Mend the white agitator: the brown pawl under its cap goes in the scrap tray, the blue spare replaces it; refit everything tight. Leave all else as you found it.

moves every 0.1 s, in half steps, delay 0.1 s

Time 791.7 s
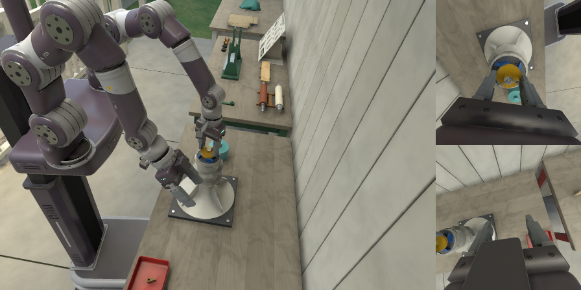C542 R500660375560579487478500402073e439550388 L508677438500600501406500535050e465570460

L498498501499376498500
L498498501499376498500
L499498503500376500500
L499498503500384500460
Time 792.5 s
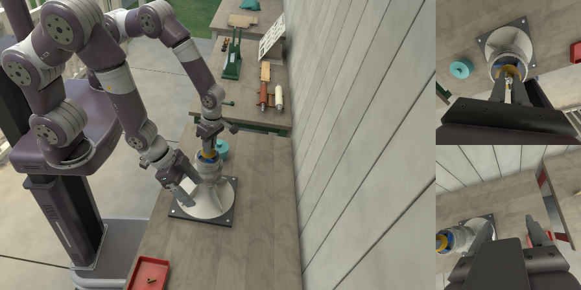C542 R500660375560579487478500402073e439550388 L508677438500600501436500423016e465571460

hold
L496498501500550500500
L496498501500600500500
L496498501500622500500
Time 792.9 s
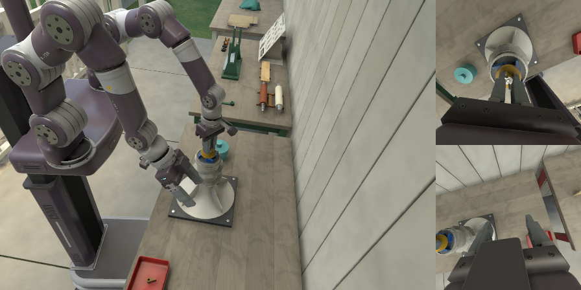C542 R500660375560579487478500402073e439550388 L508677438500600501413500450016e465570460

L499498503500622500500
L499498503500624500500
L499498503501626502500
L499498503501624502500
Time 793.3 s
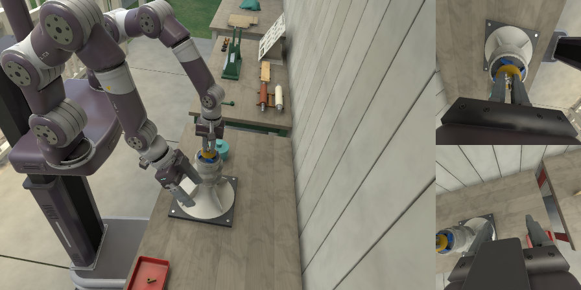C542 R500660375560579487478500402073e439550388 L508677438500600500407500536016e465571460

L499500503500626500500
L499500503500624500500
L499500503500624500500
L499500503500624500500
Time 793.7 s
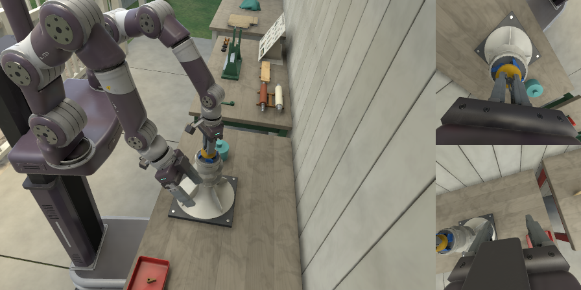C542 R500660375560579487478500402073e439550388 L508677438500600500470500596016e465571460

L500500500501624502500
L500500500501626502500
L500500500500624500500
L500500500500622500500
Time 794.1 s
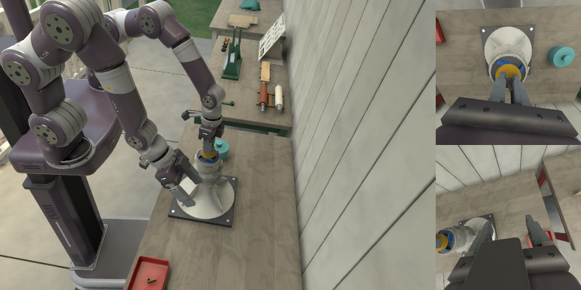C542 R500660375560579487478500402073e439550388 L508677438500600500556500583016e465571460

L500500500500624500500
L500500500500624500500
L500500500500624500500
L498500501500624500500
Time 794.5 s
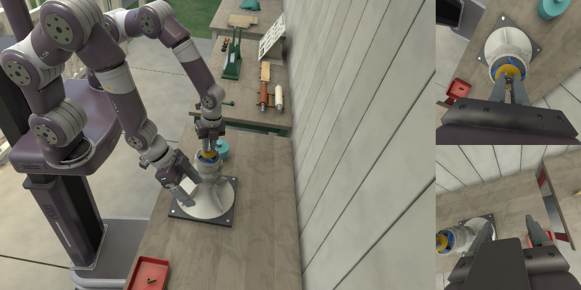C542 R500660375560579487478500402073e439550388 L508677438500600501600500508016e465571460

L498500501500624500500
L497500499500626500500
L497500499500624500500
L497500499501626502500
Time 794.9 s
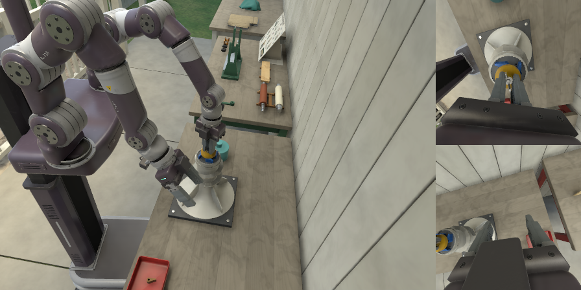C542 R500660375560579487478500402073e439550388 L508677438500600500569500427016e465571460

L497500499501624502500
L498500501500624500500
L498500501500616500500
L496500501500574500500
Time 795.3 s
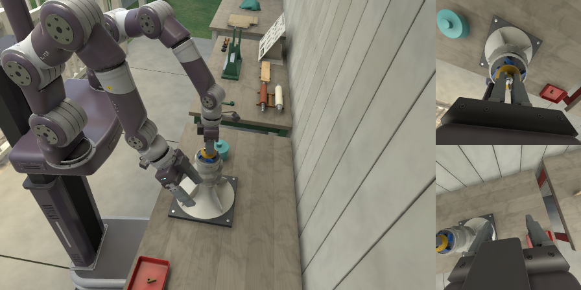C542 R500660375560579487478500402073e439550388 L509677438500600500488501401016e465571460

L496500501500530500500
hold
hold
L496498501500500500534
